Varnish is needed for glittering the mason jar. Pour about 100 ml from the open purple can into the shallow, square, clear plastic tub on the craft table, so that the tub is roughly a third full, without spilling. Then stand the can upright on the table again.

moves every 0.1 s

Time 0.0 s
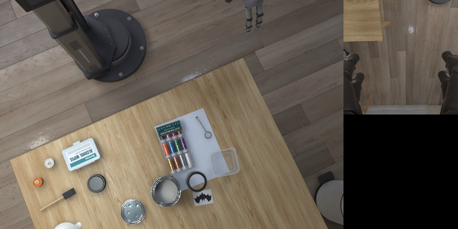C581 R556777386500600500459500591126t518426647i518574647m482574647r482426647e533715396

hold
R499500498501503499500
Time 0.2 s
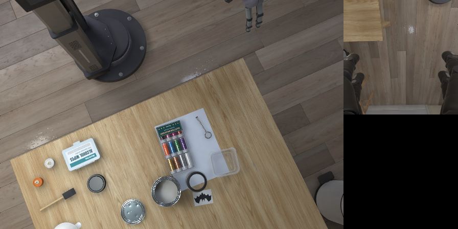C581 R556777386500600500459500591126t518426647i518574647m482574647r482426647e533715396

R497500494502506499500
R494500489503512497500
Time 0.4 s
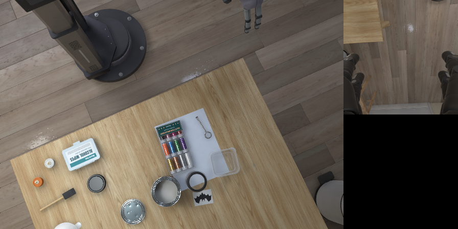C581 R556777385501600501462499593126t518426647i518574647m482574647r482426647e532715394

R490499482505519496500
R487499476507526495500
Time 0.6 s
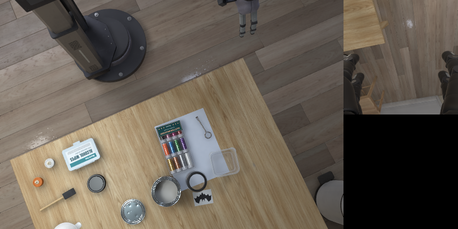C581 R553776380505600505479496598126t518426647i518574647m482574647r482426647e529715390

R484498468509532494500
R482497462510536493500
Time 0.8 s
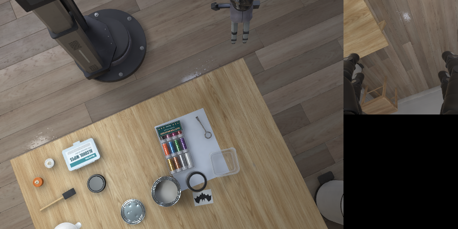C581 R550776374512599510503490599126t518426647i518574647m482574647r482426647e524715382

R479495458512539493500
R477494454513541493500
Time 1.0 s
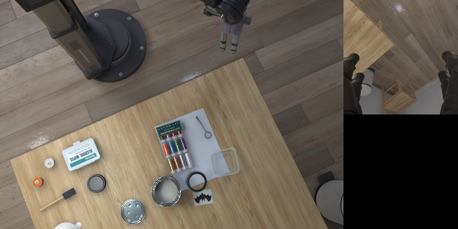C581 R546775365520597514530480593126t518426647i518574647m482574647r482426647e516715373

R476493452514540494500
R475492450514540494500
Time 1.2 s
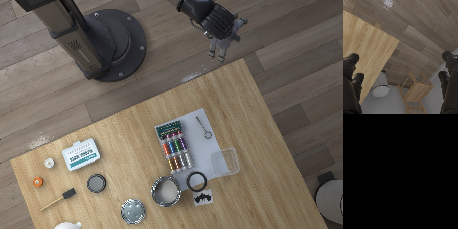C581 R542773357527595517549472582126t518426647i518574647m482574647r482426647e507715363

R475491449514539494500
R473490447515540493500
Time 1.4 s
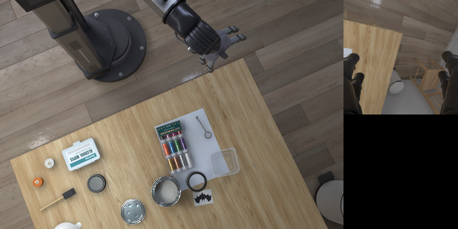C581 R536771344538591517572459556126t518426647i518574647m482574647r482426647e498715354

R471488445516539493500
R469488444517539493500
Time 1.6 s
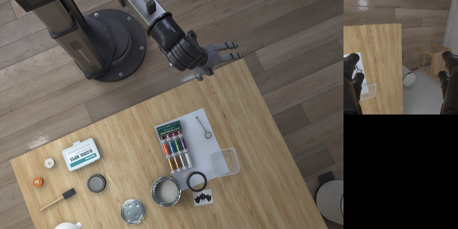C581 R530768332547586516582450529126t518426647i518574647m482574647r482426647e489715345

R467487442518539492500
R465486442518538492500
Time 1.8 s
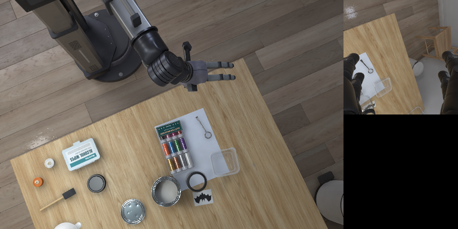C581 R524765320556582513582443499126t518426647i518574647m482574647r482426647e479715336

R462485441519537491500
R461484441519536490500
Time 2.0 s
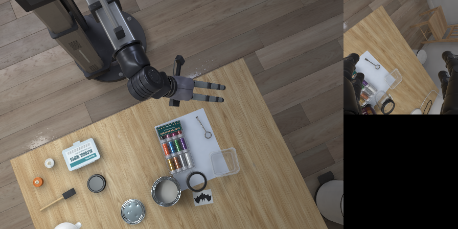C581 R516762308564576508574441470126t518426647i518574647m482574647r482426647e468715327

R460483441519535489500
R458482442520534488500
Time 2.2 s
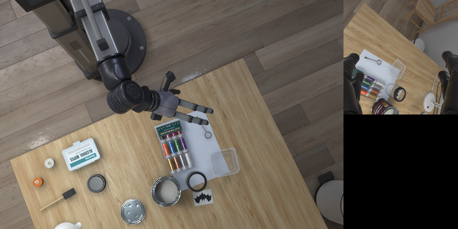C581 R508758295571570501559441444126t518426647i518574647m482574647r482426647e457715319

R458482445520532488500
R456482445520531487500
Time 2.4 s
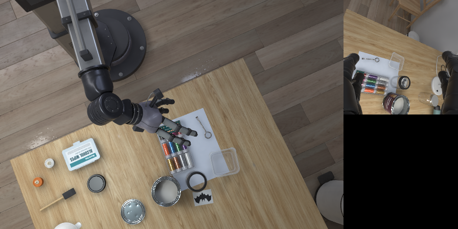C581 R499754283577564494538447424126t518426647i518574647m482574647r482426647e447715312

R456481447520529486500
R454481447520528485500
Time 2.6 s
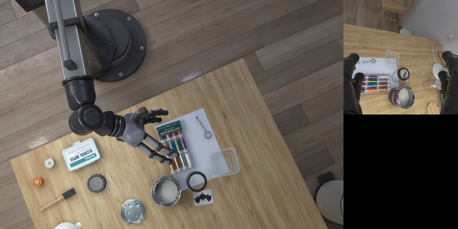C581 R492751275580559489522454414126t518426647i518574647m482574647r482426647e437715306

R453481448521527484500
R455481451520525484500
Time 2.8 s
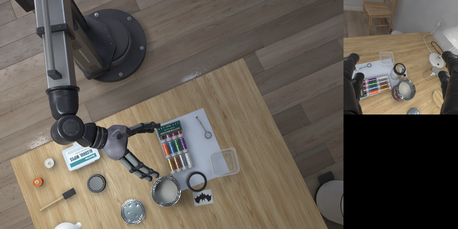C581 R480746261584550479495470405126t518426647i518574647m482574647r482426647e427715300

R458482457518522484500
R464484464515518486500
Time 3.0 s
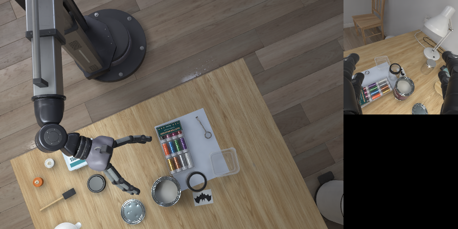C581 R472742252585544473478484404126t518426647i518574647m482574647r482426647e419715295

R470487471512514488500
R476490477509511491500
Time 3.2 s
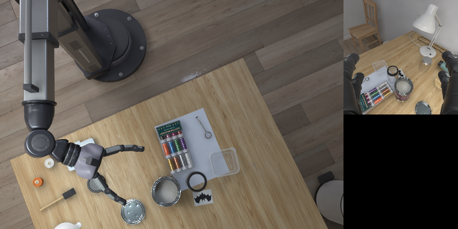C581 R467740248586541469470492405126t518426647i518574647m482574647r482426647e413715291

R484494485506508494500
R492496493503504497500
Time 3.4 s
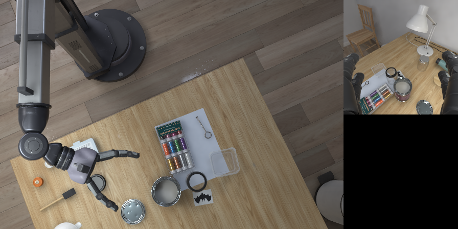C581 R463739244586538466464498407126t518426647i518574647m482574647r482426647e410715290

R498498498501501499500
hold
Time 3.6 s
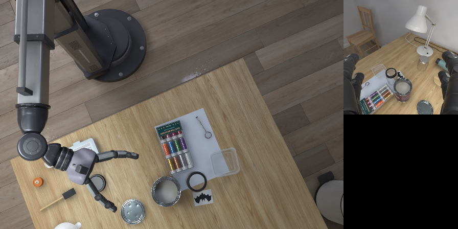C581 R463738243586538466463499407126t518426647i518574647m482574647r482426647e409715290

R500500500500500500500
hold
R500501500
R500504500e500503500
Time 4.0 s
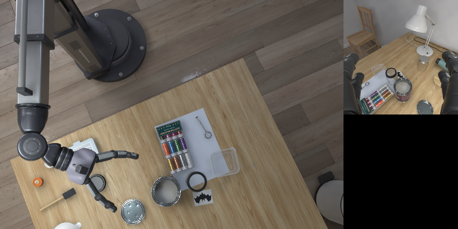C581 R463738243586538466463499407126t518426647i518574647m482574647r482426647e409715289

R500507500e500507500
R500511500e500511500
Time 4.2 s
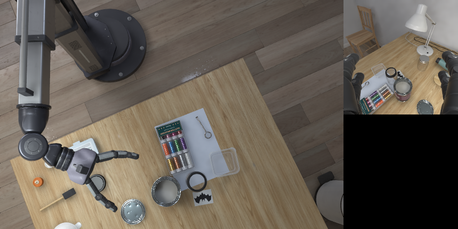C581 R463740243586538466463499407126t518426647i518574647m482574647r482426647e409716290

R500514500e500514500
R500518500e500518500
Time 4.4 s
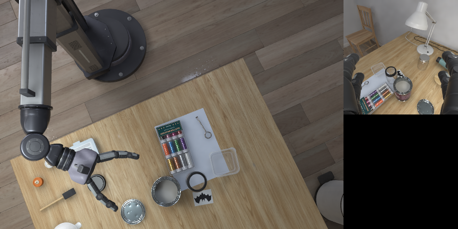C581 R463743243586538466463499407126t518426647i518574647m482574647r482426647e409719290

R500522500e500521500
R500525500e501523500
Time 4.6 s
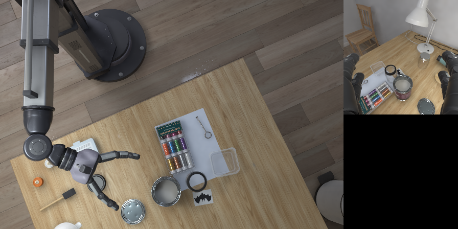C581 R463748243586538466463499407126t518426647i518574647m482574647r482426647e409724290

R500527500e501523500
R500529500e502523500
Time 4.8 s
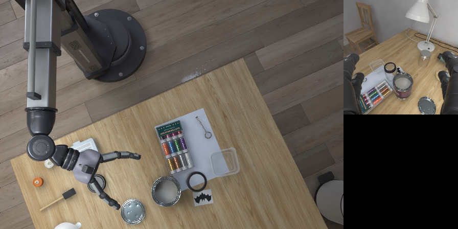C581 R463753243586538466463499407126t518426647i518574647m482574647r482426647e409728290

R500529500e501523500
R500527500e501523500
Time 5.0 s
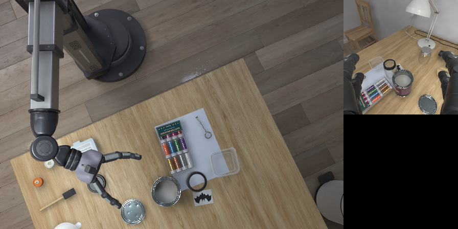C581 R463759243585539466463499407126t518426647i518574647m482574647r482426647e409734289

R500526500e501523500
R500526500e501523500
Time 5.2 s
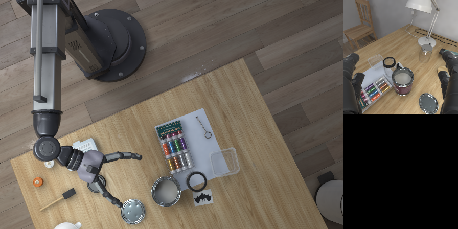C581 R463764243585539466463499407126t518426647i518574647m482574647r482426647e409739289

R500526500e501523500
R500525500e500523500
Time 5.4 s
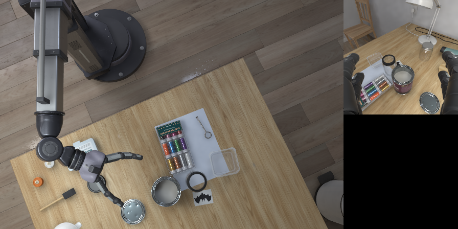C581 R463769243585539466463499407126t518426647i518574647m482574647r482426647e409744289

R500525500e500523500
R500525500e501523500
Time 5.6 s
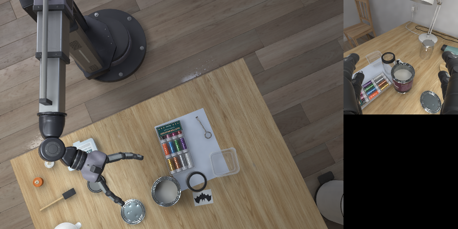C581 R463773243585539466463499407126t518426647i518574647m482574647r482426647e409749289

R500526500e501523500
R500526500e501523500
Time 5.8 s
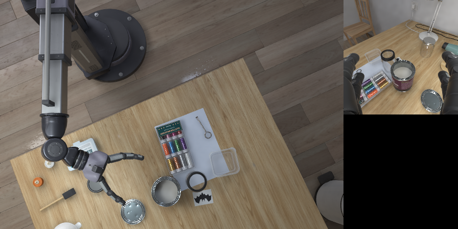C581 R463778243585539466463499407126t518426647i518574647m482574647r482426647e409754289

R500527500e501523500
R500527500e501523500
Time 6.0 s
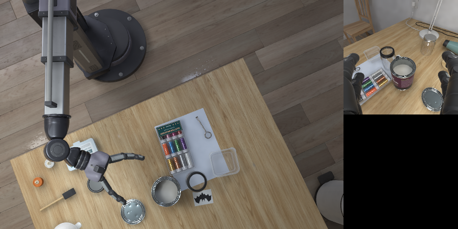C581 R463783243585539466463499407126t518426647i518574647m482574647r482426647e409759289

R500527500e501523500
R500525500e500523500
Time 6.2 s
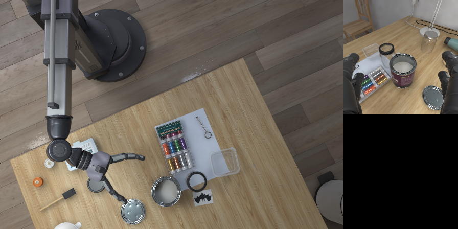C581 R463789243585539466463499407126t518426647i518574647m482574647r482426647e409764289

R500525500e500523500
R500526500e500523500
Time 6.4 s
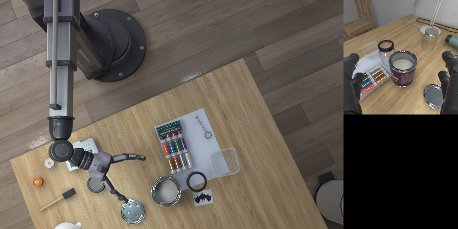C581 R463794243585539466463499407126t518426647i518574647m482574647r482426647e409769289

R500526500e501523500
R500526500e501523500
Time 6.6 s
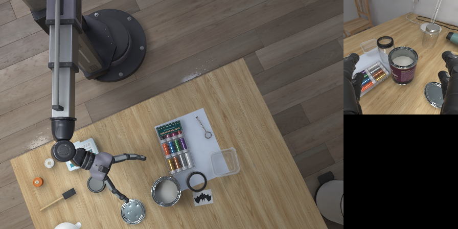C581 R463799243585539466463499407126t518426647i518574647m482574647r482426647e409774289

R500525500e500523500
R500526500e501523500
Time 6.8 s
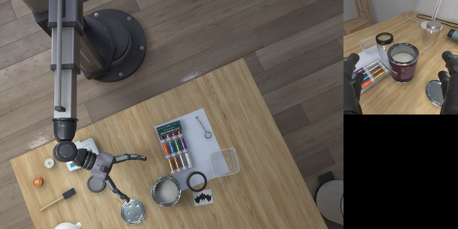C581 R463804243585539466463499407126t518426647i518574647m482574647r482426647e409779289

R500526500e500523500
R500526500e500523500
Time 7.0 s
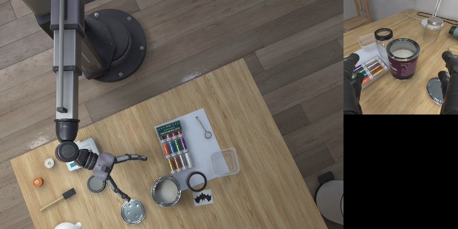C581 R463809243585539466463499407126t518426647i518574647m482574647r482426647e409784289

R500526500e500523500
R500525500e500523500
